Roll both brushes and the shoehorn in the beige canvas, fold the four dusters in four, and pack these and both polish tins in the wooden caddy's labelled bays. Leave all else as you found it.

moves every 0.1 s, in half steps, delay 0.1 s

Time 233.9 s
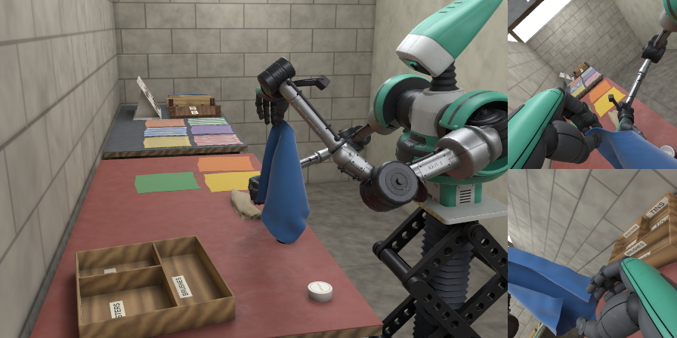C517 R513617593545490411411500455035t515522625i521571626m504572626r487573621l472574609e584606688 L515563561500591542499542409000t515456622i522443625m504446624r488449622l473448609e569585497

hold
hold
hold
hold
hold
hold
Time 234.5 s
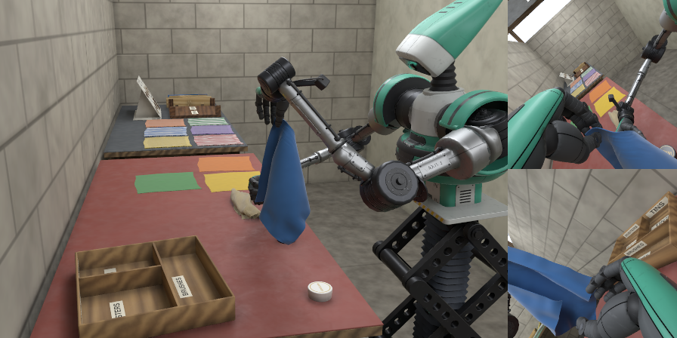C517 R513617593545490411411500455035t515522625i521571626m504572626r487573621l472574609e584606688 L515563561500591542499542409000t515456622i522443625m504446624r488449622l473448609e569585497

hold
hold
hold
hold
hold
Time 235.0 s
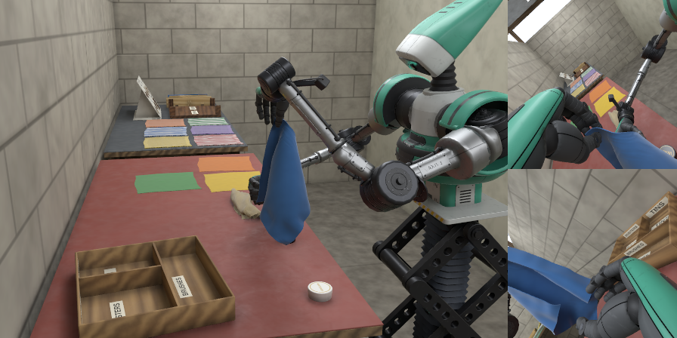C517 R513617593545490411411500455035t515522625i521571626m504572626r487573621l472574609e584606688 L515563561500591542499542409000t515456622i522443625m504446624r488449622l473448609e569585497

R503496496t500501500i500499500m500499500r500499500l500499500
R506492491e495492505
R509488484502498500500e489484506
R510484480504496503500e489486506
R511480476504496503500e487484503
R513482474e487482505
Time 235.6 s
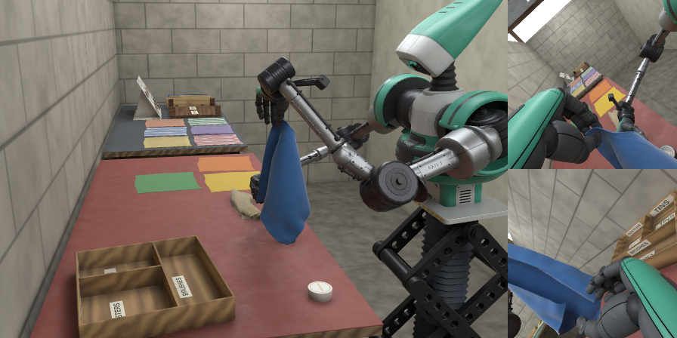C517 R515615589547492412412500453033t515523625i521570626m504571626r487572621l472574609e582603689 L515563561500591542499542409000t515456622i522443625m504446624r488449622l473448609e569585497

R513480474504498503500
R513484474504496503500
R514484472e485484501
R516488471502498500500e485480503
R516492473e487486502
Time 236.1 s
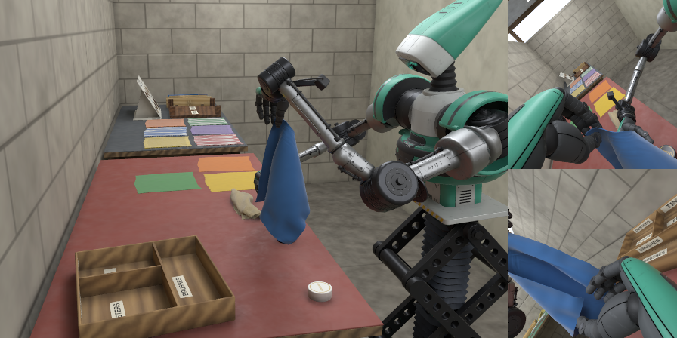C517 R519610581549494413413499451033t515523625i521570626m504571626r487572621l472574609e578599690 L515563561500591542499542409000t515456622i522443625m504446624r488449622l473448609e569585497

R518494473e492496498
R518496473
R517496475
R512498480
R509500486
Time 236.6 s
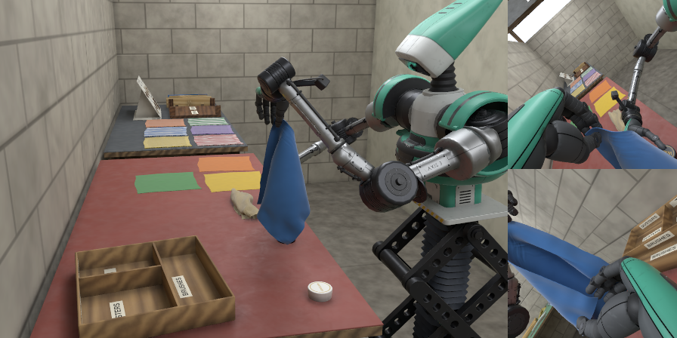C517 R523609574549495413413500451033t515523625i521570626m504571626r487572621l472574609e577599689 L515563561500591542499542409000t515456622i522443625m504446624r488449622l473448609e569585497

hold
hold
hold
Rt500503499i500497499m500499499r500495500l500495500
Rt500510498i500494499m500497499r500493500l500493500
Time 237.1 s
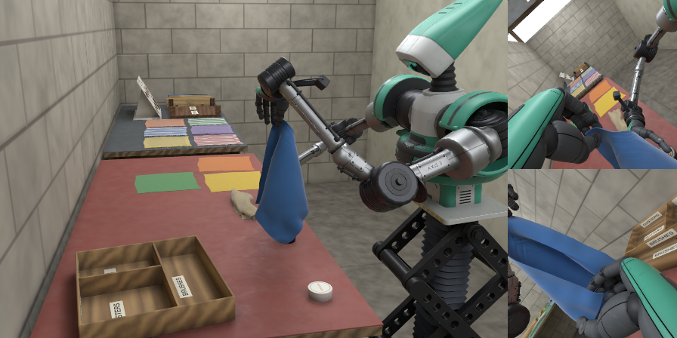C517 R524609573549495413413500451033t515523625i521570626m504571626r487571621l472573609e577599688 L515563561500591542499542409000t515456622i522443625m504446624r488449622l473448609e569585497

Rt500504500i500496500m500495500r500497500l500496500
Rt500505499i500497500m500498500r500497500l500497500
Rt500498501i501500500r500500501l500501500
Rt500503500i500498500m500499500r500497500l500497500
Rt501509498i500495499m500497499r500496500l500496500
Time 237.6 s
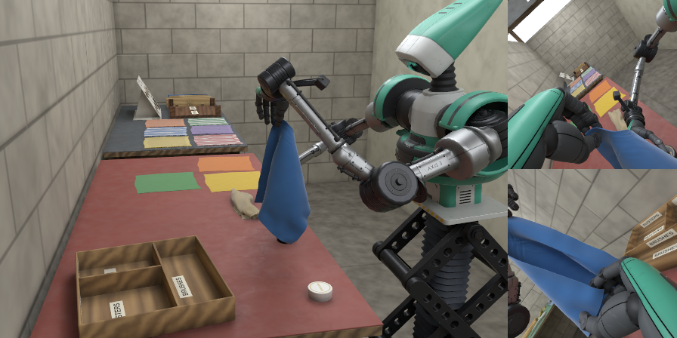C517 R524609573549495413413500451023t515529624i521565625m504568625r487566622l472568609e577599688 L515563561500591542499542409000t515456622i522443625m504446624r488449622l473448609e569585497

Rt500501500i500498500m500496500r500499500l500499500
Rt500505499i500497499m500498500r500497500l501497500
Rt499496502i500502501r500501500l501501500
Rt500498500i500501500r500497500l500497500
Rt500505499i500497500m500498500r500496500l500497500
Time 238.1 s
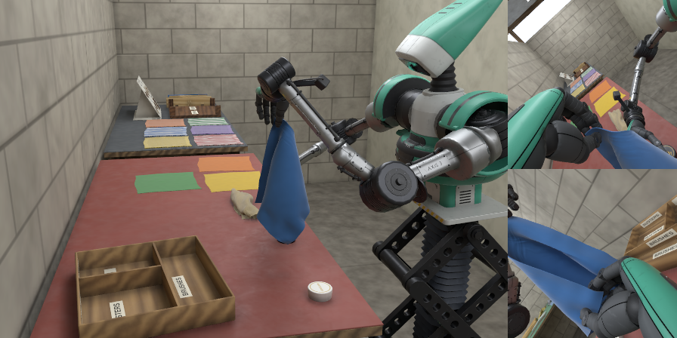C517 R524609573549495413413500451016t515533624i521563625m504564625r487563622l473564609e577599688 L515563561500591542499542409000t515456622i522443625m504446624r488449622l473448609e569585497

Rt500501500i500499500m500499500r500499500l500499500
Rt500503500i500499500r500499500l500499500
Rt501511497i500495498m500497499r500498500l500498500
Rt500499500i500499500m501500500r500499500l500499500
Rt500504499i500497500m500498500r500498500l500498500
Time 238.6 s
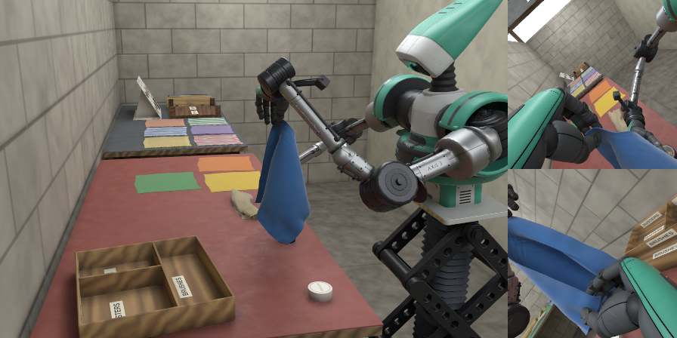C517 R524609573549495413413500451005t516540622i521558624m504562624r487559622l472561609e577599688 L515563561500591542499542409000t515456622i522443625m504446624r488449622l473448609e569585497

Rt501510496i500494498m500497499r500498500l500498500
Rt502519492i499489496m500494498
Rt502516493m500495498r500498500l500498500
hold
Ri500490497m500498500
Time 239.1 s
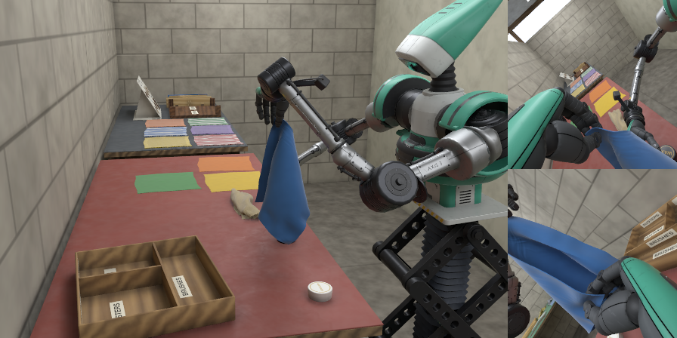C517 R524609573549495413413500451000t516545621i520557624m504557623r487556622l472558609e577599688 L515563561500591542499542409000t515456622i522443625m504446624r488449622l473448609e569585497

Rt502514494m500498500r500499500l500499500
Ri500489496m500497499
Rt502514494r500498500l500498500
Rt502514494i499488496m500497499
hold
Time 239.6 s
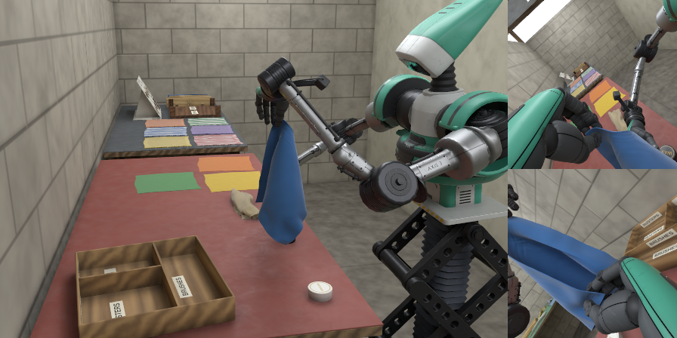C517 R524609573549495413413500451000t516546621i522557625m504556623r487555622l472556609e577599688 L515563561500591542499542409000t515456622i522443625m504446624r488449622l473448609e569585497

Rr500499500
Rt502515493i499487495m501496499r500499500l500499500
hold
Rr500499500
hold
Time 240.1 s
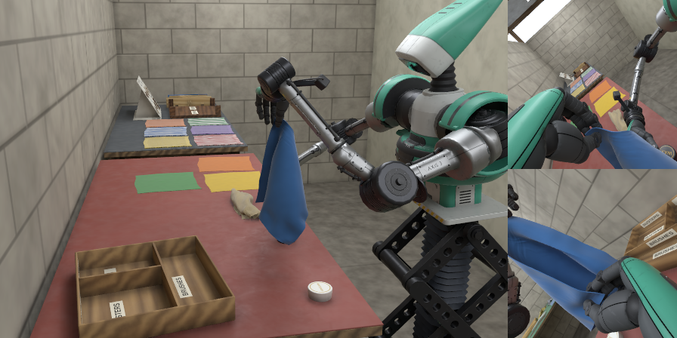C517 R524609573549495413413500451000t517546621i522557625m504555624r487553622l472555609e577599688 L515563561500591542499542409000t515456622i522443625m504446624r488449622l473448609e569585497

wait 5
R500498500502502500500 L502500498500498500500
R502498502502504500500 L502500498500496498500
R501498506504508501500e505484513 L503500496500494498500
R500496510506512501500 L506502493498490498500
R500494512506516501500e512478521 L508504491498486498500
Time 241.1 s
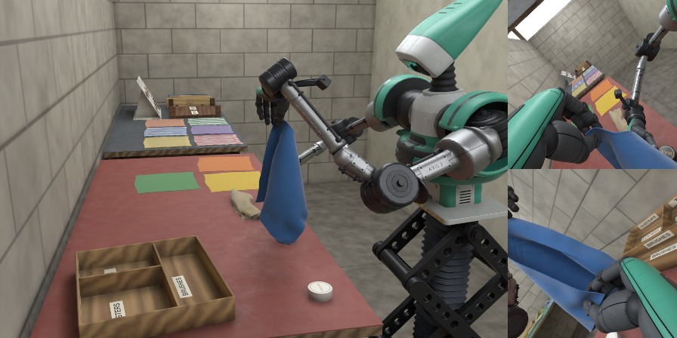C517 R524609574545497411411500455000t517546621i522557625m504555624r487553622l472555609e578597691 L516563561500591542503542409000t515456622i522443625m504446624r488449622l473448609e571586496

R502496513508518502500 L508504491499484496500
R501496515510520502500 L508504489499482496500
R501494516510522502500 L507504487499482496500
R501494516510524502500 L509504487501480496500
R501494516512524502500 L509506487501480494500
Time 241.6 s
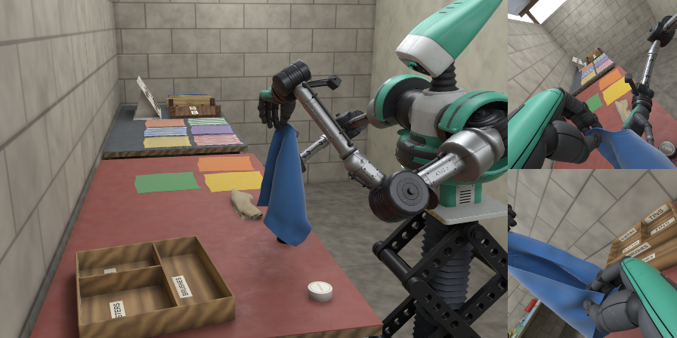C517 R523608578527506404404502473000t517546621i522557625m504555624r487553622l472555609e584592697 L517564558496591541519541411000t515456622i522443625m504446624r488449622l473448609e575590490

R501492516512524502500 L509506486499480494500
R501492515510524502500 L509506486499480496500
R502492513509522504500 L511506488499480496500
R502492513509520504500 L511508488499482496500
R502492513508520502500 L509508487499484496500
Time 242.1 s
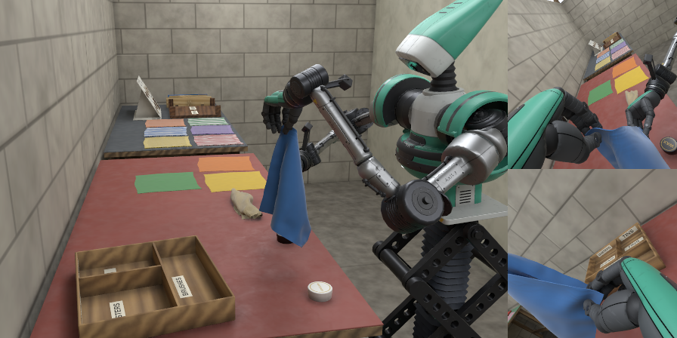C517 R522606582505517402400501495000t517546621i522557625m504555624r487553622l472555609e590591700 L520566554493592539538539416000t515456622i522443625m504446624r488449622l473448609e581592485

R502494509508516502500 L508508489499484496500
R503492505515506505500 L508506491499482496500
R501490504521498506500 L508508489499478494500
R499488506525494507500 L508510489499476494500
R499488506527492510500 L508512489499474494500
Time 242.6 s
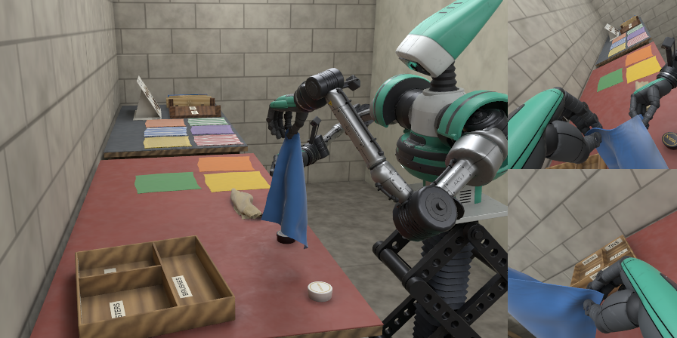C517 R522605584497530405400497502000t517546621i522557625m504555624r487553622l472555609e589583703 L522569551490592537554536424000t515456622i522443625m504446624r488449622l473448609e586594480

R501486506527492510500 L510514490499474494500
R503486505525492507500 L511514488499476496500
R501484504525492507500 L511516488499476496500
R501484504527492510500i498486495 L511516488499476494500
R501484504527492510500t501515493 L511518488499476494500
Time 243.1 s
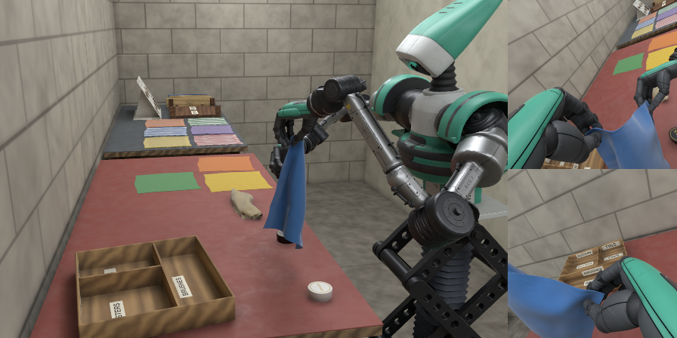C517 R522602586501553415401489493000t517546621i522557625m504555624r487553622l472555609e586574703 L524573548487593533573532439000t515456622i522443625m504446624r488449622l473448609e592596475

R501484504527492510500l501499500 L511518488499476494500
R502484502525492509500r500499500 L511518488499476494500
R504484503525494507500t502516493 L511518488499476494500
R504482503525494507500 L511520488499476494500
R502482502523492509500m500496498 L510518490499478496500
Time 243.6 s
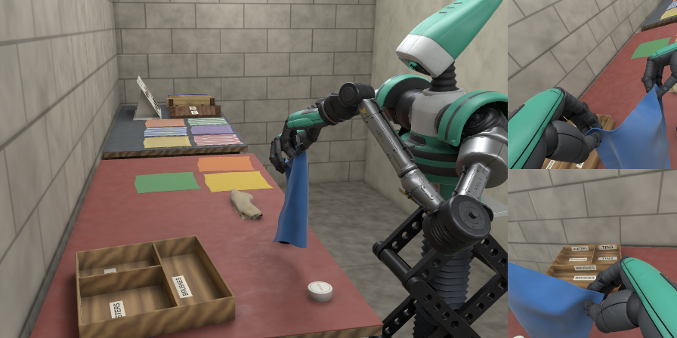C517 R523598587501572430403485483000t516546621i521557626m504555624r487552622l473554609e583572702 L527578544485594530586527458000t515455622i522443625m504446624r488449622l473448609e598596472

R502484502521494508500i499485494 L510518490497480495500
R502484502521494506500m500495498 L508520489497480493500
R502484500521494506500l500499500 L508518489499480494500
R500486500519494506500 L510518490499482496500
R502486502517496506500t502516492e484490491 L510518490499482496500
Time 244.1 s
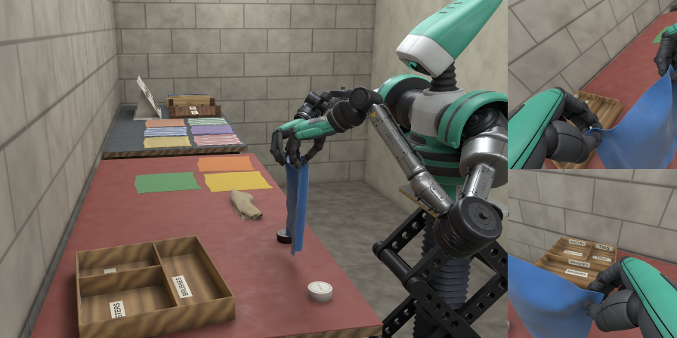C517 R523595589500584446405483474000t516547621i521557626m504555624r487552622l473553609e578571700 L529584541484595526594522475000t515455622i522443625m504446624r488449622l473448609e602596470

R502486502517496506500e484488491 L508514491499484496500
R502488500515496505500 L506514491500486498500
R502490500513496505500 L506514493500486498500
R502490502511496504500 L506512493499488496500
R500490500511496504500 L505510495499490496500
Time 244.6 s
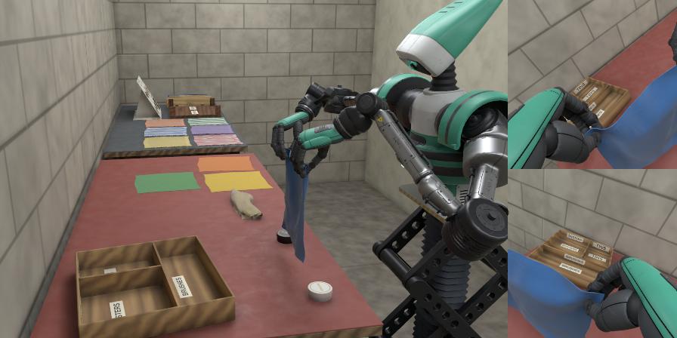C517 R524592589497591459407483467000t516547621i521558626m504555624r487552622l473553609e574569697 L531588539484596523598519489000t515455622i522443625m504446624r488449622l473448609e604597469

R500492500509498504500 L505508497498492498500
R500494500506498501500 L505506497498494500500
R502496500504498501500 L503504496500496500500
L502504498
R500498500502500500500 L500502500500498498500
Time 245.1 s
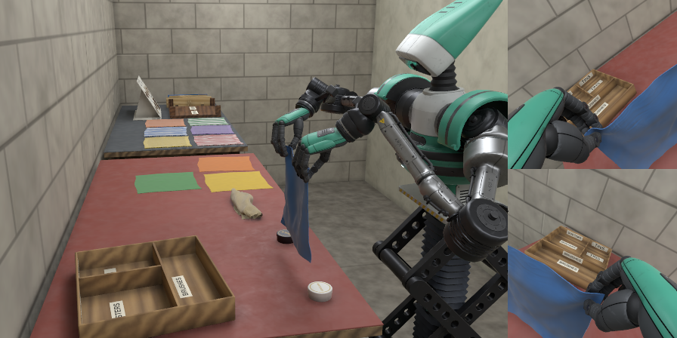C517 R524590590496594465408483464000t516547621i521558626m504555624r487552622l473553609e572569696 L532590537484596521598517495000t515455622i522443625m504446624r488449622l473448609e605597468

R500498500 L500498500
L500498500500500500500
hold
hold
hold
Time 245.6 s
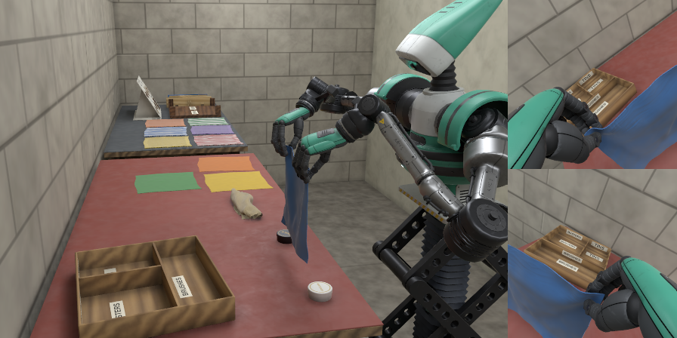C517 R524590590496594466408483464000t516547621i521558626m504555624r487552622l473553609e572569696 L532590538484596521598517495000t515455622i522443625m504446624r488449622l473448609e605597469

hold
hold
hold
hold
hold
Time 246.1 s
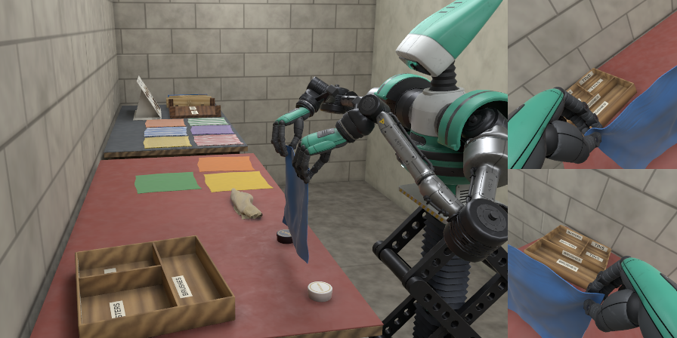C517 R524590590496594465408483464000t516547621i521558626m504555624r487552622l473553609e572569696 L532590537484596521598517495000t515455622i522443625m504446624r488449622l473448609e605597469

hold
hold
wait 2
R498504500 L498504500
R496512499 L496508499
R494520499 L494514499
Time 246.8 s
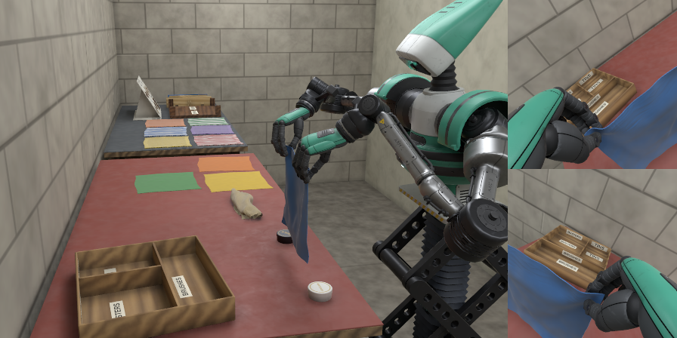C517 R523591590496594466408483464000t516547621i521558626m504555624r487552622l473553609e572569696 L532591537485596521598517495000t515455622i522443625m504446624r488449622l473448609e605597469

R490528498 L490520498
R488536500 L488528498
R484540499 L484532499
R482544498 L484532499
R482544498 L482534498
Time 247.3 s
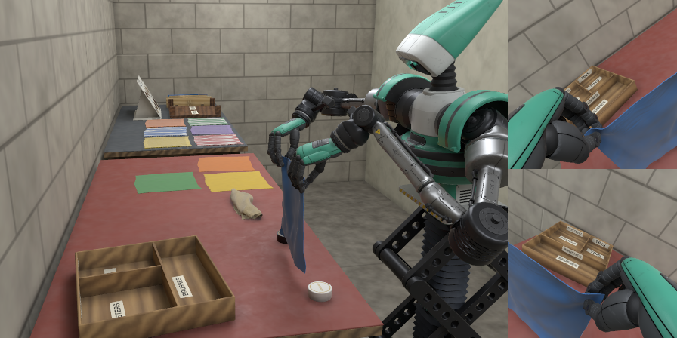C517 R520600589496594466408483464000t516547621i521558626m504555624r487552622l473553609e572573695 L529598537485596522598517495000t515455622i522443625m504446624r488449622l473448609e608600469

R482542498 L480534496
R480538498 L482532496500500502500
R480536496497500504500 L480530498499500504500
R480534498496500507500 L478532498501500506500
R476532497496500507500 L475532495500500508500
